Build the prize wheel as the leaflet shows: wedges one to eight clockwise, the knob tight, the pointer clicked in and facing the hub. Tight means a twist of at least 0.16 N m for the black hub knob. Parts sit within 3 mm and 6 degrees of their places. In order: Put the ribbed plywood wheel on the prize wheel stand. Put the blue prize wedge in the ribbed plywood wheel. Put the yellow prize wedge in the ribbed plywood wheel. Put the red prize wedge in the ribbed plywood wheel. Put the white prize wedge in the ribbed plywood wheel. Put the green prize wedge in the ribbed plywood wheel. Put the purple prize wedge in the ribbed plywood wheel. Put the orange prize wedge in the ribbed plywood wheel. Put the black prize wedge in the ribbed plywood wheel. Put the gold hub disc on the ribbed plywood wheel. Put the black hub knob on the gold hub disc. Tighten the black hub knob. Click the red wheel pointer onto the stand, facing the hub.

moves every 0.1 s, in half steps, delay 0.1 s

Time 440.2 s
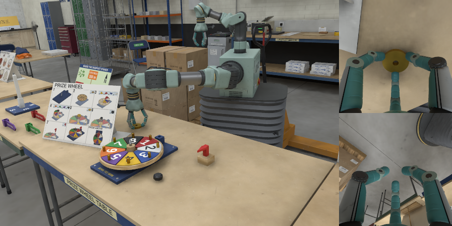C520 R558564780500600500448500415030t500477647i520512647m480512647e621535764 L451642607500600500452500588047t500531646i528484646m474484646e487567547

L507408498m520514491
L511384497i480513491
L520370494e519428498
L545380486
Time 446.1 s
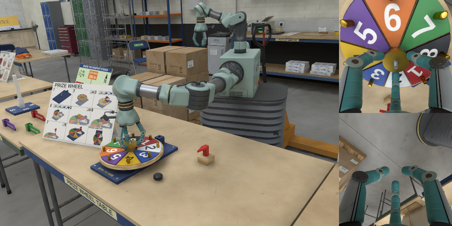C520 R558564780500600500448500415030t500477647i520512647m480512647e620535764 L457624515500600501453499588052t500535646i530483646m471484646e526576504

L505468497500494500500m494496500
L508464494500486500500
L517458479500474500500
L532458462500462500500t500501500
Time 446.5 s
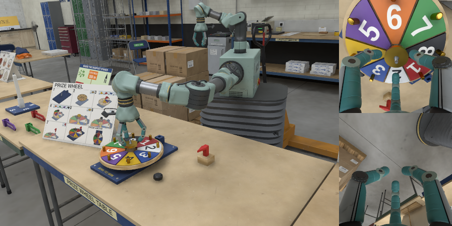C520 R558564780500600500448500415030t500477647i520512647m480512647e621535764 L458619514500600501448499585064t500540646i535480646m465480646e526575504

L549470440500450500500
L561482426500442500500i500499501m500500501
L569494418499438498500
L570500414499436498500
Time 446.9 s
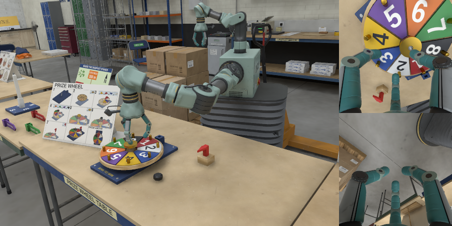C520 R559564780500600500448500415030t500477647i520512647m480512647e621535764 L467614503499600501423498564066t500541646i536480646m464480646e534581500

L570508414499436498500
L568520415499436498500
L561538424499436498500e558514483
L552556436498438500500e553520486
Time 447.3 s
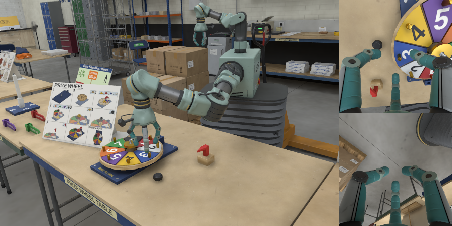C520 R558564780500600500448500415030t500477647i520512647m480512647e620535764 L477616489500600501406499533066t500541646i535479647m465480647e542584497

L540566454498444500500e544522490
L525568471498452500500e534520494
L513558487500466500500e519514496
L508546494500478500500e515506497
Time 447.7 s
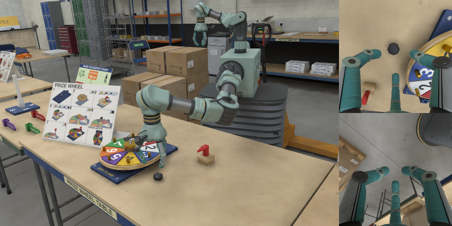C520 R559564779500600500448500415030t500477647i520512647m480512647e620535764 L485628479500600500400500497066t500541646i535479647m465480647e551588495

L505530497e511500498
L504516499
hold
L502500500
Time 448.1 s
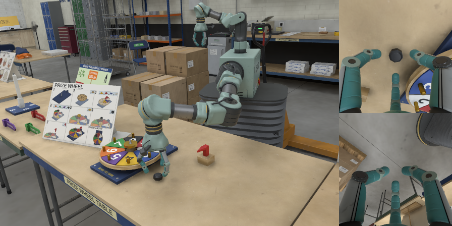C520 R558564780500600500448500415030t500477647i520512647m480512647e620535764 L486635479501600500401501487066t500541646i535479647m465480647e553589495

hold
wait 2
L501514502t500492500i493505500m508504500
L501530502t500488500i489506500m511506500e506500499
L502536500t500488500i489506500m511506500e506502499
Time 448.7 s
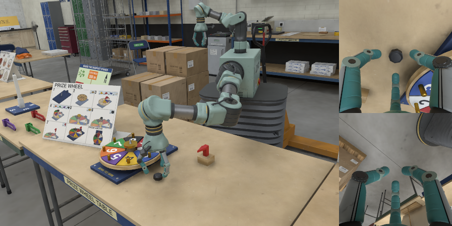C520 R558564780500600500448500415030t500477647i520512647m480512647e620535764 L486636479500600500401500487063t500539646i534480647m466480647e553589495

L502530500t500488500i489506500m511506500e504508501
L502516500t500498500i496503499m504503499e504506501
Lt500488496i484510493m516510493e500506502
Lt500477489i472516482m528516482
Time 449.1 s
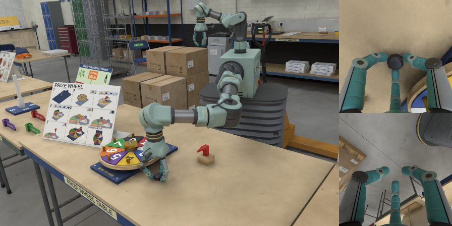C520 R558564779500600500448500415030t500477647i520512647m480512647e620535764 L486642479500600500401500487034t500526646i522488646m479488647e554590495

Lt500470483i465520474m535520474
Lt500471484i466519475m533518475
Lt500473485m533518477
Lm533517476
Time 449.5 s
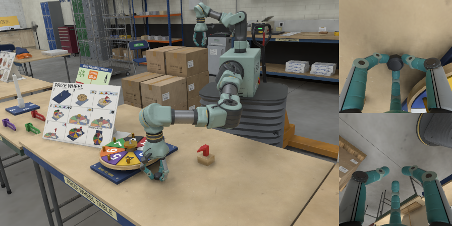C520 R558564780500600500448500415030t500477647i520512647m480512647e620535764 L486642479500600500401500487027t500522645i519488645m482491645e554591495

Li467521475
hold
L502498500
hold
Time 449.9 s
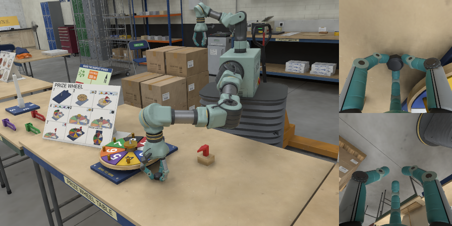C520 R558564780500600500448500415030t500477647i520512647m480512647e620535764 L486642479500600500401500487027t500522645i519489645m482490645e554591495

L502494500
L502482500500498502500
L502466500500492502500
L500448502500478500500
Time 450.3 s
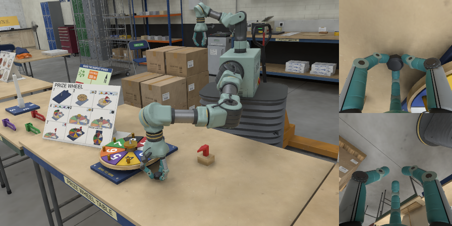C520 R558564780500600500448500415030t500477647i520512647m480512647e620535764 L486641479500600500401500486027t500522645i519489645m482490645e554590495

L499434504500462500500e490466498
L493418511500444500500e486456499
L489410520500434500500e480448499
Re498498500 L478408532500430500500i466520475m533516476e468448505
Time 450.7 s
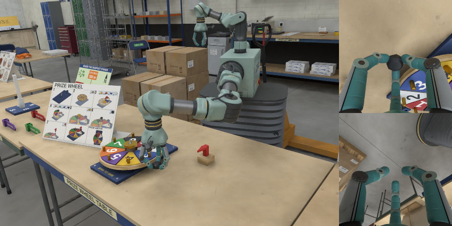C520 R558564779500600500448500415030t500477647i520512647m480512647e620535764 L485629480499600500408500461027t500522645i519489645m482490645e553585494

Re496498499 L469416544500428498500e459452509
L457434558500428498500e451468515
L449452568500428498500
L443470575500428500500
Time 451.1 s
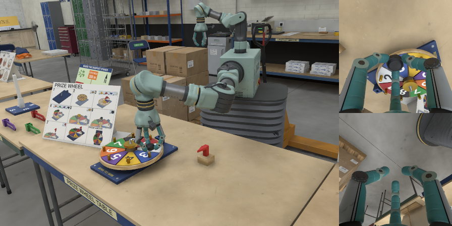C520 R558564780500600500448500415030t500477647i520512647m480512647e620535764 L478615488500600500435500424027t500522645i519489645m482490645e546577496

L442484577500428500500
L442492579500428500500
L444498577500430500500
L448500570500436500500
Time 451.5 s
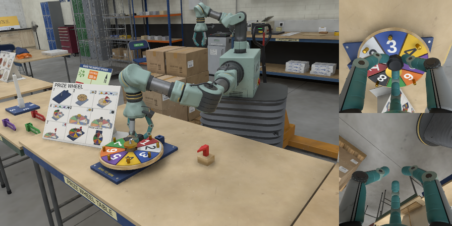C520 R558564780500600500448500415030t500477647i520512647m480512647e620535764 L467612503500600500476500403027t500522645i519489645m482490645e535576500

L457504560500446500500
L466506545500460500500
L475510535500474500500
L484508523
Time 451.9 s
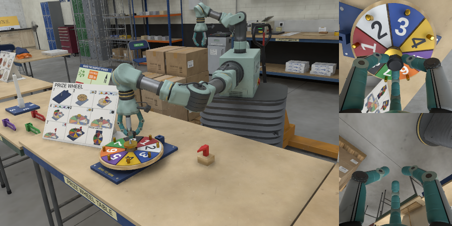C520 R558564780500600500448500415030t500477647i520512647m480512647e621535764 L459613513500600500508500400027t500522645i519489645m482490645e526577504

L490506514
hold
Lm533516477
L502498500500500502500
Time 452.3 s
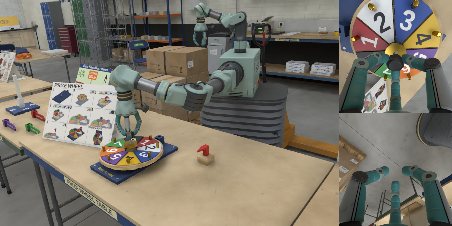C520 R558564780500600500448500415030t500477647i520512647m480512647e621535764 L457615516500600500511500401027t500522645i519489645m482490645e523577506

hold
hold
hold
L502504499499500498500
L502514499
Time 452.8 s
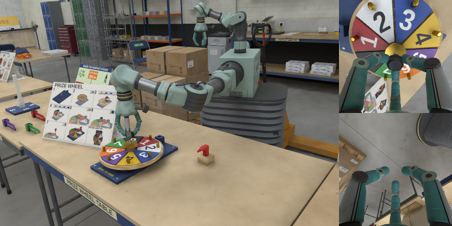C520 R559564780500600500448500415030t500477647i520512647m480512647e621535764 L457615516500600500511500401027t500522645i519489645m482490645e523577505

L502520499497500497500
L502520499
L502516500
L502514500500502500500
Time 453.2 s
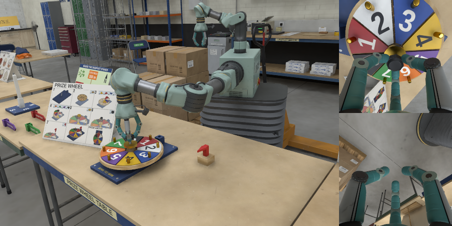C520 R558564780500600500448500415030t500477647i520512647m480512647e621535764 L457619515502600498511498401027t500522645i519489645m482490645e523578505

L502506500500520500500
L504502501500542500500m534515477
L504498501500572500500
L504498501500598500500
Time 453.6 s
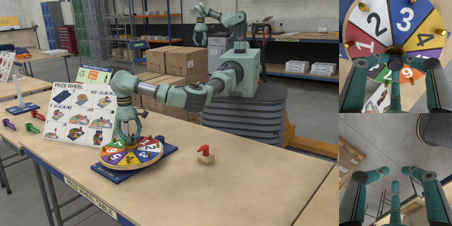C520 R558564780500600500448500415030t500477647i520512647m480512647e621535764 L457620515501600498495498400027t500522645i519489645m482490645e524578505

L504498501500614500500
L504498501500618500500
L504498501500620500500
L504498501500620500500
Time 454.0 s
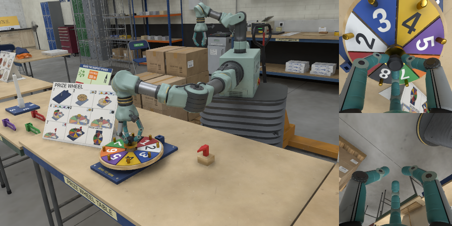C520 R558564780500600500448500415030t500477647i520512647m480512647e621535764 L457621515500600498438498421027t500522645i519489645m482490645e524578505

L504498501500618500500
L504498499500618500500
L504498499500618500500
L502498499500620500500
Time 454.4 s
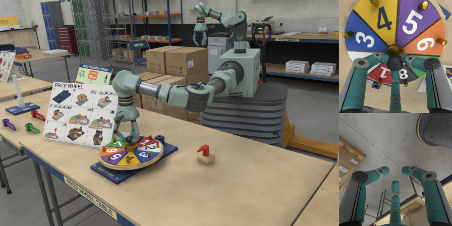C520 R558564780500600500448500415030t500477647i520512647m480512647e621535764 L457621516499600498401498486027t500522645i519489645m482490645e525578504

L502498499500620500500
L502498499500620500500
L502498499502618500500
L502498499502618500500
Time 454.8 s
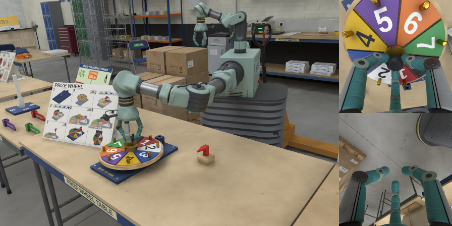C520 R559564780500600500448500415030t500477647i520512647m480512647e621535764 L457621516498600500419499558027t500522645i519489645m482490645e526578504

L502498499500618500500
L502498500500620502500
L502498500500620500500i465520474
L502498500502620500500
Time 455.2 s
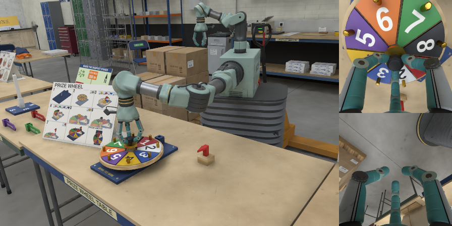C520 R558564780500600500448500415030t500477647i520512647m480512647e621535764 L457621515499600501490499600027t500521645i519488645m482489645e526578504

L502498500502618500500
L502498500502612500500
L502498500500576500500
L502498500500538500500
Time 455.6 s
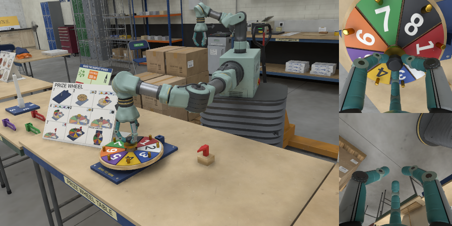C520 R558564780500600500448500415030t500477647i520512647m480512647e621535764 L457621515500600502559498581027t500521645i519488645m482489645e525578504

hold
hold
hold
L501498502498496500500t500480490i473516483m527512485
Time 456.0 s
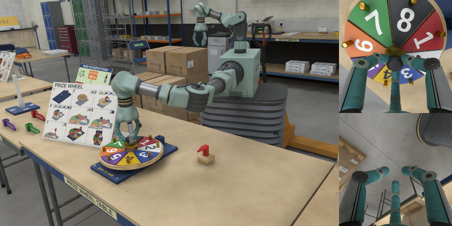C520 R558564780500600500448500415030t500477647i520512647m480512647e621535764 L457621515500600502566498575027t500521645i519488645m482489645e525578504

L500498502496494501500t500493497i490506496m510504496
L500498502496492501500t500501500i500499500m499500500
L500498502498488500500t500502500i501499500m499499500
L500500502500470500500t500503500i502498500m498499500
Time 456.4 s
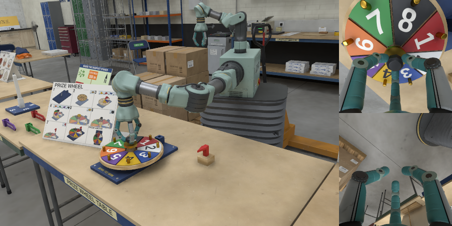C520 R559564780500600500448500415030t500477647i520512647m480512647e621535764 L457620515500600500563500578031t500523645i520487646m480488646e525578505

L500500500500448500500i502499500
L502498500500420500500
L502496500500396500500m500500499
L504496501500382500500
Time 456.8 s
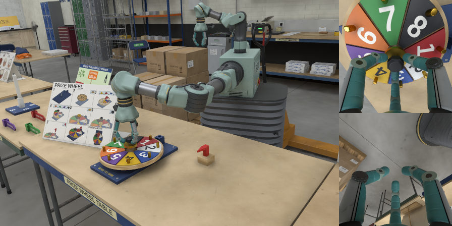C520 R558564780500600500448500415030t500477647i520512647m480512647e621535764 L457621515500600500530500595035t500525645i522486646m479487646e525578505

L504496501500378500500
L502496500500378500500
L502496500500376500500t500501500i501500500m498500500
L502498499498376500500t500502500m497499501
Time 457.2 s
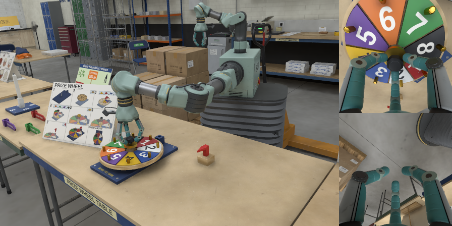C520 R558564780500600500448500415030t500477647i520512647m480512647e621535764 L457621516501600500446500584036t500526645i523486646m478487645e524578505

L502498499498376500500i501500500
L502498500498378501500t500502501i501499501m498499501
L502496500500378502500i502499501
L502496500500378500500t500502501m499499501
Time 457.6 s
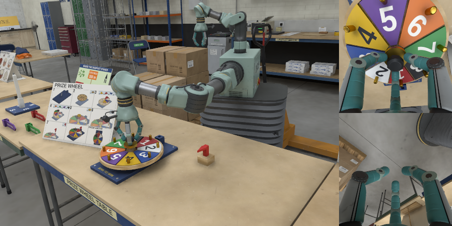C520 R558564780500600500448500415030t500477647i520512647m480512647e621535764 L457621515500600500402500522040t500528646i524486646m476486646e525578505

L502496500500376500500
L502498500500376500500
L502498500500376500500m499500500
L502498500500378500500
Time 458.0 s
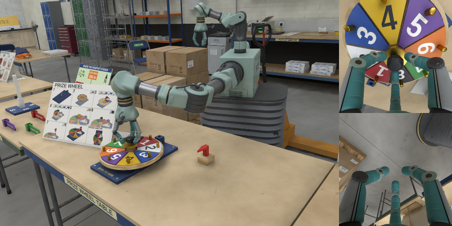C520 R558564780500600500448500415030t500477647i520512647m480512647e621535764 L457621515500600500411500454042t500529646i525485647m475485647e524578505

L504496501500378500500
L504496501500378500500
L502496500498376500500
L502498500498376500500
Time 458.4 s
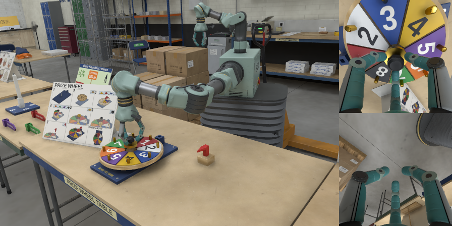C520 R558564780500600500448500415030t500477647i520512647m480512647e621535764 L457620515500600500469500405043t500529646i525485647m474485647e525579505

L502498500500376500500
L502498500500378500500
L502496499500378500500
L502498500500378500500
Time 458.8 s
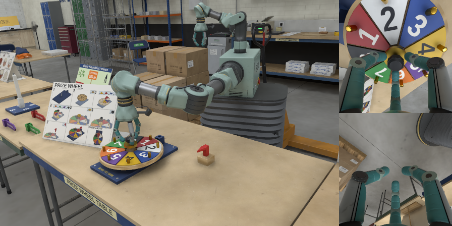C520 R558564780500600500448500415030t500477647i520512647m480512647e621535764 L457620515501600500554500416043t500529646i525485647m474485647e524579505

L502498500500376502500
L504498501500376500500
L504496499500376500500
L502496499500378500500e498498501
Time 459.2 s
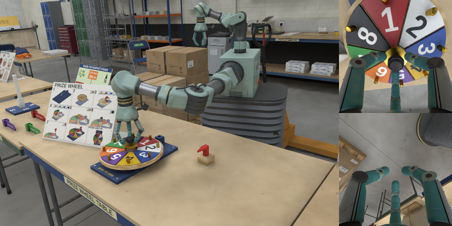C520 R558564780500600500448500415030t500477647i520512647m480512647e621535764 L457620515500600500598500480043t500529646i525485647m474485647e524580505

L502498500500384500500
L502498500500420500500
hold
hold
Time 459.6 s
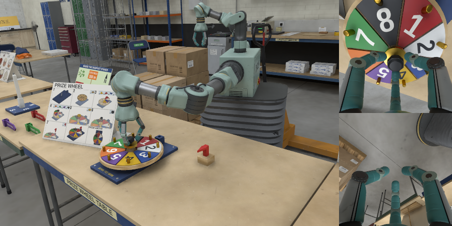C520 R558564780500600500448500415030t500477647i520512647m480512647e621535764 L457620515500600500594500533043t500529646i525485647m474485647e524579505

hold
hold
L502496500500504500500t500496500i496503500m504502500
L504496501500506502500
L504498501500508502500t500496500i496503500m504502500
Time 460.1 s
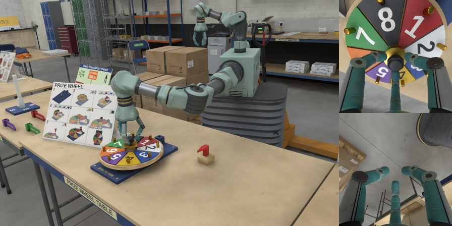C520 R558564780500600500448500415030t500477647i520512647m480512647e621535764 L457620515500600500595500532039t500527646i524486647m476486647e524579505

L504498499500508500500t500496500i496502500m504502500
L502498500500516500500t500496500i496502500m504502500
L502498500500530500500t500499500i498501500m501501500
L502498500500564500500t500492496i488507494m511507494
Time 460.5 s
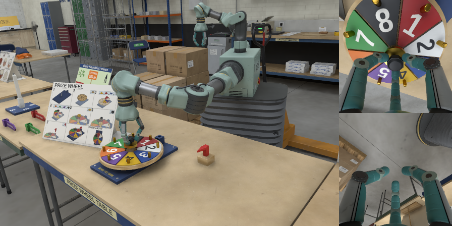C520 R559564780500600500448500415030t500477647i520512647m480512647e621535764 L457620515500600500598500522032t500524647i520488647m479488647e525579505

L502498499500598500500t500484492i480513488m521511488
L502498500500618500500t500482492i478514487m523512487
L502496500500626500500t500482492i479513487
L502496500500626500500t500479489i474515483m527514483
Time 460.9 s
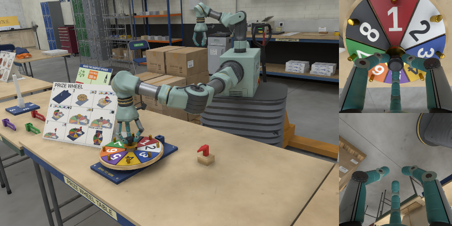C520 R558564780500600500448500415030t500477647i520512647m480512647e621535764 L457621515500600500590500455028t500523646i519490646m480489646e524579505

L502496500500628500500t500476487i471516480m530516480
L502496500500628500500t500474486i468518477m532517478
L502496500500628500500
L502496500500626500500m532518478
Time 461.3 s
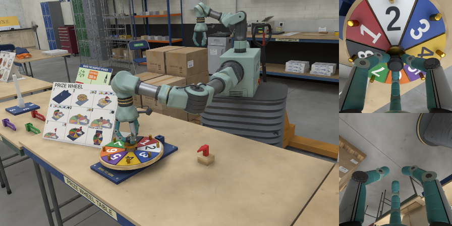C520 R558564779500600500448500415030t500477647i520512647m480512647e621535764 L457621515500600500539500408027t500522645i519490646m481489645e524579505

L502496500500626500500i468517477m531518478
L502496500500626500500t500477488i470515480m528517481
L502496500500628500500t500482491i475512485m523514486
L502496500502628500500t500479489i472514482m527516483
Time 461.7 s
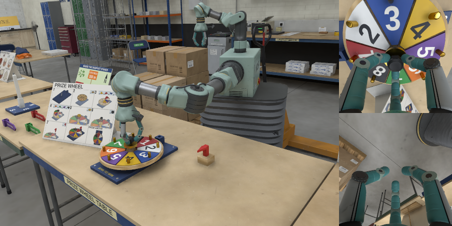C520 R558564780500600500448500415030t500477647i520512647m480512647e621535764 L457621515501600500460500408027t500522645i519490646m481489645e524578505

L501496502502628500500t500476487i470516479m530517480
L501496502500626500500t500475486i468517477m531518478
L503496503500626502500
L503496503500626500500
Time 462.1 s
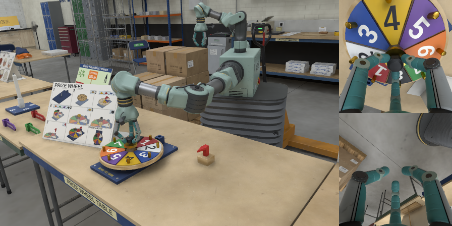C520 R558564779500600500448500415030t500477647i520512647m480512647e621535764 L457621515500600500403500475027t500522645i519490646m481489645e525578505

L503496503500628500500m532518477
L503496503500628500500
L504496501500628500500
L504496501500626500500
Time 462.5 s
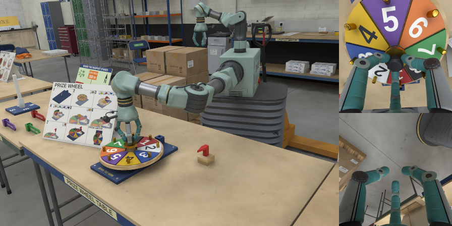C520 R558564779500600500448500415030t500477647i520512647m480512647e621535764 L457621515500600499416500554027t500522645i519490646m481489645e525578505

L504496501500626500500t500475486i467517476m532519477
L504496501500626500500
L504496501500626500500
L504496501500626500500
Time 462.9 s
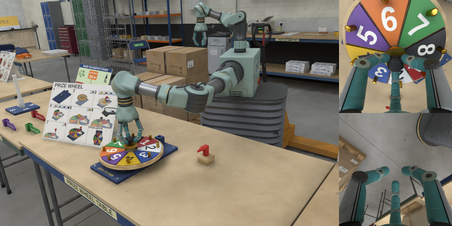C520 R558564780500600500448500415030t500477647i520512647m480512647e621535764 L457621515500600499470501596027t500521645i519490646m481489645e525578505

L504496501500628500500
L504496499500628500500
L504496499500620500500
L502496499500582500500
